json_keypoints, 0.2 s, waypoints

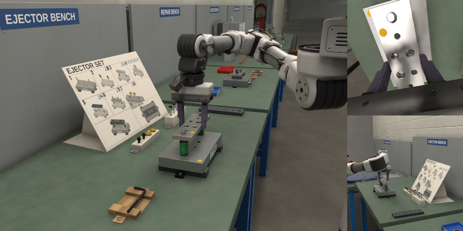R 552 124 115, -1 0 -100, 97 23 -1, 56. Base. Camera 110 861 435, 54 -78 -32, -83 -56 -2
{"arm": {"points": [552.9, 124.9, 234.6, 514.6, 115.8, 115.1, 588.5, 133.0, 114.1]}, "base": [0.0, 0.0, 0.000]}

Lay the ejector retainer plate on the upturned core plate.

{"arm": {"points": [551.9, 124.7, 224.6, 519.4, 116.8, 104.7, 583.6, 131.8, 104.5]}, "base": [-0.3, -0.4, 0.000]}
